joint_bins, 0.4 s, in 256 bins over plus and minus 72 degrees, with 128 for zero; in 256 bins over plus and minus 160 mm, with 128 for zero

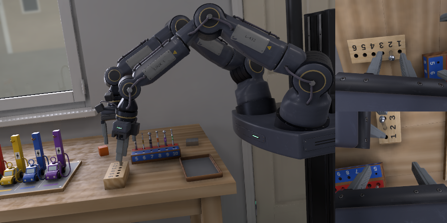R joints -15 59 -16 63 10 57 104, 626 -84 96, 6 26 -97, 98 -22 0, 88. L joints -35 68 -35 67 21 43 162, 633 15 72, 24 -10 -97, -39 -92 0, 37. Torso joints 522. Camera 673 998 381, -20 -96 -19, -97 23 -11

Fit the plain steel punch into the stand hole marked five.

128 128 128 128 128 128 128 204 130 131 129 127 129 126 128 56 128
